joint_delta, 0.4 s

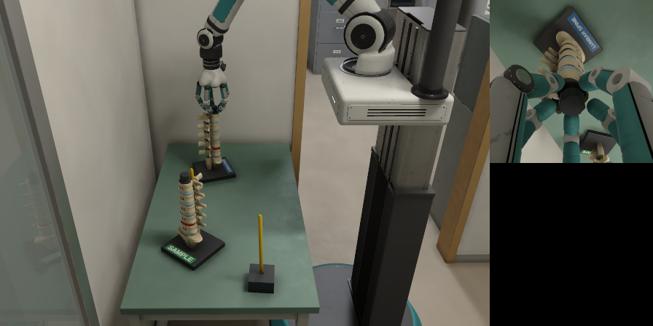R joints 30 44 103 0 34 -135, 520 -262 1016, -1 0 -100, -27 96 0, 35, tips 0 -26 147, 25 -8 147, 15 21 146, -15 21 147, -24 -7 147. Torso joints 888. Base. Camera 396 1250 1679, 1 -86 -51, -100 -1 0

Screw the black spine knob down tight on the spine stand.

R499500500497500229499t500500500i500500500m500500500r500500500l500500500 B500500500
